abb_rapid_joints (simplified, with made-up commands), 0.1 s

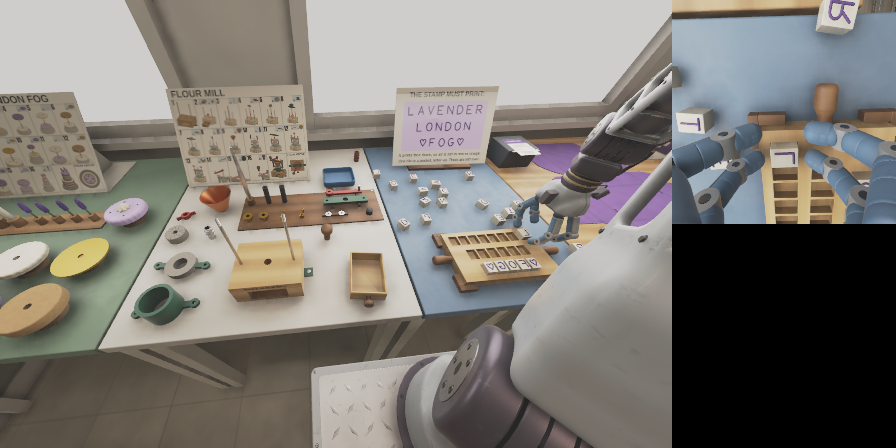R joints 47 27 112 -1 40 134, 654 -372 44, -1 -1 -100, -100 1 1, 33, tips 18 -25 131, 18 24 131, -18 28 147, -18 -27 147. Torso joints 298. Base. Camera 323 182 489, 67 -7 -73, -10 -99 0
MoveAbsJ [47.3,27.4,112.3,-0.7,40.2,133.6], v10, fine, tool0;
g_MoveTo 33.0;
Set_thumb [18.4,-24.8,130.5];
Set_index [18.4,24.2,130.6];
Set_middle [-18.4,27.8,146.9];
Set_ring [-18.4,-27.1,146.6];
Set_torso [298.0];
Set_base [0.0,0.0,0.0];

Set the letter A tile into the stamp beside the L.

MoveAbsJ [46.4,26.0,111.1,-0.7,42.8,132.4], v150, fine, tool0;
g_MoveTo 33.4;
Set_index [18.4,24.5,130.7];
Set_middle [-18.4,28.0,146.8];
Set_ring [-18.4,-27.1,146.4];
Set_base [0.0,0.2,0.0];
